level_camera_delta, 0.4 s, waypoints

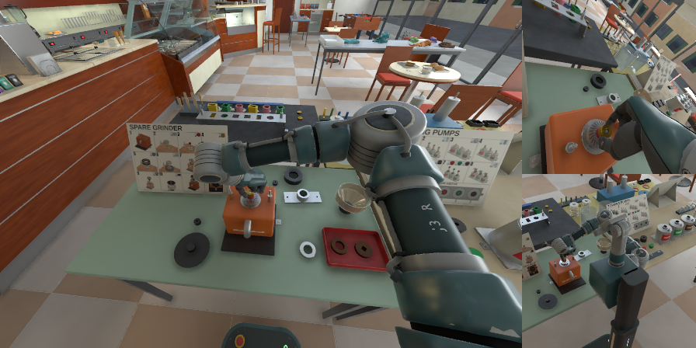R -35 449 351, 0 100 0, 79 1 62, 10, tips 17 29 124, 16 63 125, 7 45 62, -10 43 56, -22 41 51. Base. Head 6 46. Camera 634, 0 72 69, 100 0 0

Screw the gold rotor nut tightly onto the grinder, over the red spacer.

R499499501501564499490t500516495i503485495m500500500r500499500l500500500 B500500500
